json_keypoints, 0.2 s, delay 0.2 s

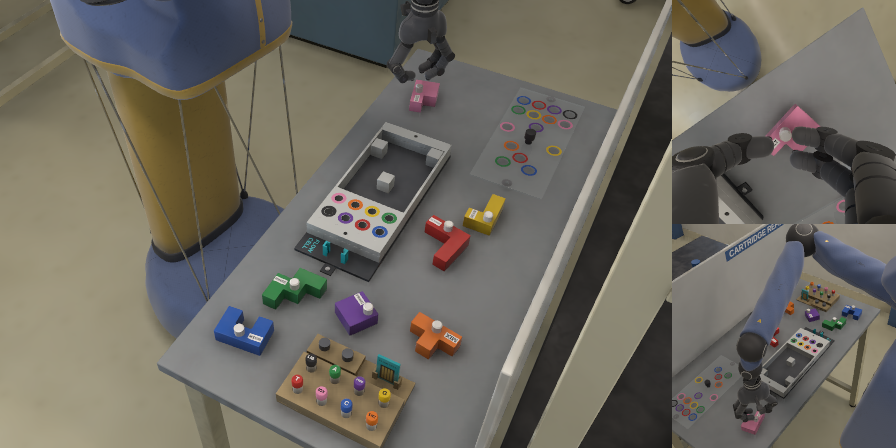R 458 286 920, 1 3 -100, 43 90 3, 19, tips 0 -23 157, 15 18 159, -15 18 159. Base. Camera 1201 -902 1916, -43 52 -74, 76 65 1
{"arm": {"points": [456.2, 282.2, 1040.4, 449.5, 268.4, 919.8, 466.1, 303.3, 921.1], "thumb": [0.0, -23.0, 157.3], "index": [15.2, 18.1, 159.0], "middle": [-15.2, 18.1, 159.0]}, "base": [0.0, 0.0, 0.000]}

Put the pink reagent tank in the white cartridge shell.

{"arm": {"points": [456.3, 282.1, 1040.3, 449.1, 267.4, 919.7, 466.6, 304.2, 921.1], "thumb": [0.0, -22.6, 158.8], "index": [15.2, 20.8, 160.5], "middle": [-15.2, 20.8, 160.5]}}
